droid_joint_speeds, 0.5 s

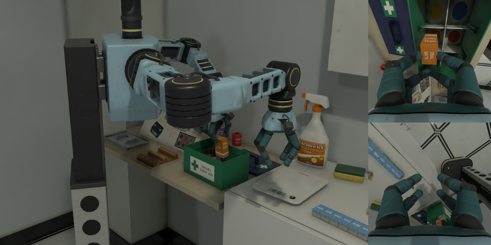R joints 73 89 -70 122 -89 93 43, 375 -371 252, 0 0 -100, -99 17 0, 29, tips 19 -23 131, 19 23 131, -19 23 131, -19 -23 131. L joints 86 33 -105 123 -111 89 -60, 366 102 149, 15 18 -97, -88 -43 -21, 22, tips 19 18 130, 19 -20 131, -19 -5 125, -19 5 125. Torso joints 771. Base. Camera -83 -1276 669, 22 93 -31, 97 -23 0

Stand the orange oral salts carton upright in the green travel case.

[0.00, 0.00, 0.00, 0.00, 0.00, 0.00, 0.00, 0.74, 0.000, 0.000, 0.000, 0.000, 0.000, 0.000, 0.000, 0.000, 0.000, 0.000, 0.000, 0.000, -0.18, -0.07, -0.15, -0.18, -0.23, -0.17, 0.01, 0.93, 0.000, 0.000, 0.000, 0.000, 0.000, 0.000, 0.000, 0.000, 0.000, 0.000, 0.000, 0.000, 0.000, 0.000, 0.000, 0.000]
